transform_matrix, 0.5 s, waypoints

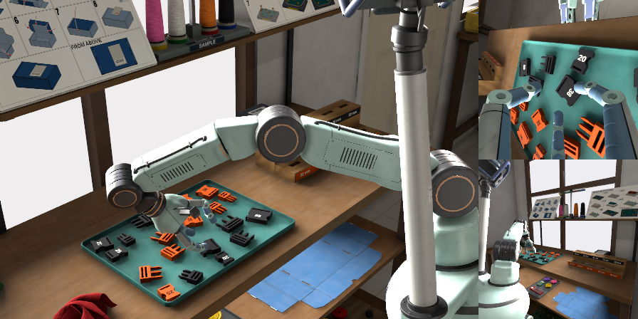R 404 307 56, -21 -67 -71, 21 68 -71, 59, tips 0 -38 147, 32 19 147, -32 19 147. Base. Camera -492 1137 879, 61 -65 -46, -73 -68 -1
matrix: -0.954 0.211 -0.211 0.404 0.298 0.676 -0.674 0.307 0.001 -0.706 -0.708 0.056; gripper: 0.059; thumb: 0.000 -0.038 0.147; index: 0.032 0.019 0.147; middle: -0.032 0.019 0.147
base: 0.000 0.000 0.000

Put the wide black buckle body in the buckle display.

matrix: -0.955 0.210 -0.209 0.399 0.296 0.676 -0.674 0.306 -0.001 -0.706 -0.708 0.049; gripper: 0.061; thumb: 0.000 -0.039 0.147; index: 0.033 0.019 0.147; middle: -0.033 0.019 0.147
